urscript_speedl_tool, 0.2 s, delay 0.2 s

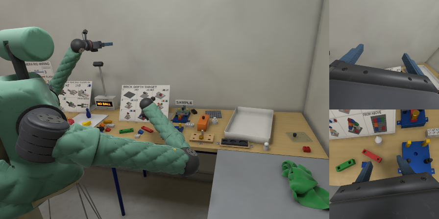R -132 634 1359, 8 75 66, 99 0 -11, 69. L -423 139 1581, 62 7 78, 78 2 -62, 110. Base. Camera 767, -3 39 92, 100 9 0

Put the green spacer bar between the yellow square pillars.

speedl(in_tool([0.033, -0.228, 0.032, 0.17, -0.01, -0.21]), a=5) # right
rq_move(50) # right
speedl(in_tool([-0.001, -0.002, 0.000, 0.00, 0.00, 0.00]), a=5) # left
rq_move(0) # left
set_base([0.000, 0.000, 0.00])
